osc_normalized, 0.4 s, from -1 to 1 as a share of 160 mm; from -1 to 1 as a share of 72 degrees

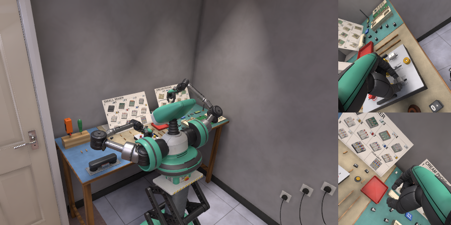R 474 -327 292, 2 1 -100, 98 18 2, 11, tips 15 29 125, 15 65 126, 6 43 74, -10 40 66, -22 39 59. L 391 -50 55, 0 -6 -100, -8 99 -6, 3, tips 16 -34 125, 16 -58 126, 6 -45 62, -10 -43 56, -22 -42 51. Base. Camera -785 845 1065, 65 -61 -45, -65 -76 8

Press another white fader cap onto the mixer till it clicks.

[0.000, 0.000, 0.000, 0.000, 0.000, 0.000, 0.77, 0.000, 0.000, 0.000, 0.000, 0.000, 0.000, 0.000, 0.000, 0.000, 0.000, 0.000, 0.000, 0.000, 0.000, 0.000, -0.005, 0.001, -0.010, 0.000, 0.000, 0.000, 1.00, 0.000, 0.000, 0.000, 0.000, 0.000, 0.000, 0.000, 0.000, 0.000, 0.000, 0.000, 0.000, 0.000, 0.000, 0.000, 0.000, 0.000, 0.000]
